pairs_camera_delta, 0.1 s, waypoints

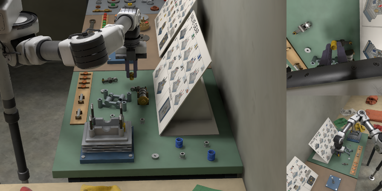R -43 -79 1745, 1 86 51, 100 -2 2, 15. Base. Camera 890, -1 -86 -51

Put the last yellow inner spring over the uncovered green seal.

position x=-7 y=+3 z=-34 rotation rx=-0.1 ry=-0.5 rz=-0.1 grip=-15 | base forward=+0 left=+0 turn_left=+0.0
